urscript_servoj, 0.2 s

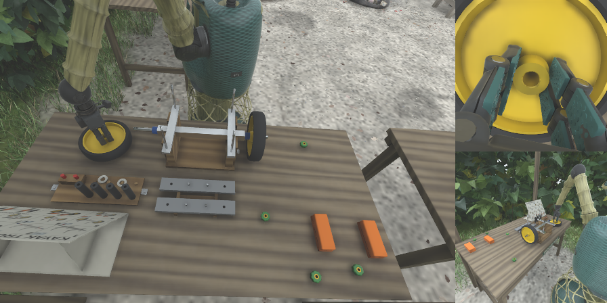R joints 157 15 -53 122 18 -34 1, 400 -653 47, 0 0 -100, 94 34 0, 33. Torso joints 444. Base. Camera 1074 -408 768, -52 25 -82, 33 94 8
servoj([2.7401, 0.2564, -0.9267, 2.1358, 0.3171, -0.5870, 0.0194])
rq_move(179)
set_torso([0.444])
set_base([0.000, 0.000, 0.0000])

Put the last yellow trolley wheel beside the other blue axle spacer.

servoj([2.7522, 0.2382, -0.9355, 2.1332, 0.3130, -0.6109, 0.0227])
rq_move(206)
set_base([0.000, 0.000, -0.0002])
